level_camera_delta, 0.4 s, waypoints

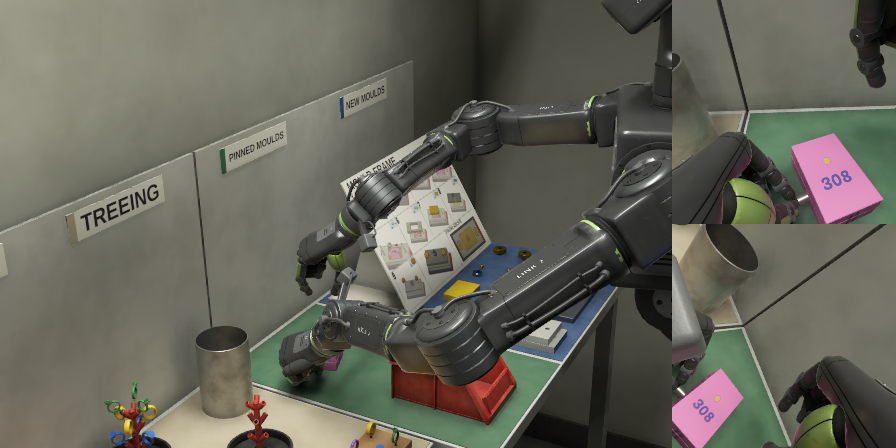R -56 721 1499, -2 97 24, -100 -2 2, 20, tips 16 22 125, 16 69 125, 7 44 74, -10 40 66, -22 39 60. L -73 831 1403, 18 85 50, 97 -7 -24, 0, tips 15 -39 124, 16 -54 125, 6 -43 72, -10 -41 64, -21 -40 58. Base. Camera 847, -1 37 93, 100 4 0

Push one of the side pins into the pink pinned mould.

R526502507528480507488t500504500i499499500m499500501r500500500l500500500 L500499499t501503501i499498501m500500502r500501501l500500501 B500500500
